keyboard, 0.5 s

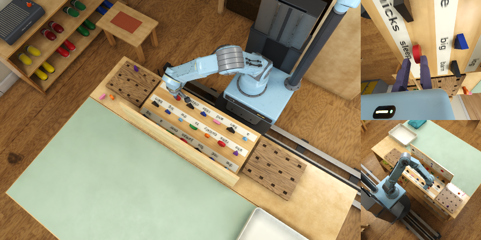R -103 1290 656, 0 100 0, -56 0 -83, 22. Base. Camera 1342, -6 93 37, 100 6 0

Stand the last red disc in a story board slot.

> d27 r68 w40
